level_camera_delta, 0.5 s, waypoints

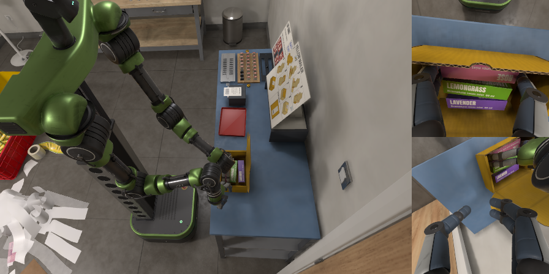R -9 1134 424, 33 90 30, 30 -40 87, 33, tips 0 -26 145, 12 24 146, -12 24 146. L -3 1319 634, 0 100 0, 6 0 100, 126, tips 0 74 145, 12 -73 146, -12 -74 146. Base. Camera 2155, -7 83 55, 100 9 0

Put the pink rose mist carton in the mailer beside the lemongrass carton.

R500500500500500500522t500489500i500511500m500512500 L500501500500500500500t500502500i500498500m500498499 B500500500
